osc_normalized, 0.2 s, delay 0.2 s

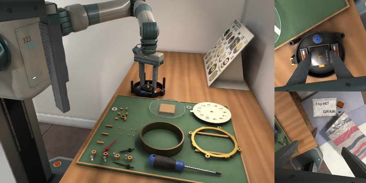R 426 -488 349, 0 0 -100, -58 -82 0, 128. L 479 256 31, 0 0 -100, -94 35 0, 55. Base. Camera 626 -665 508, -19 86 -48, 98 21 0

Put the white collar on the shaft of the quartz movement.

[0.000, 0.000, 0.000, 0.000, 0.000, 0.000, -1.00, -0.001, -0.002, 0.005, 0.000, 0.000, 0.000, -0.09, 0.000, 0.000, 0.000]
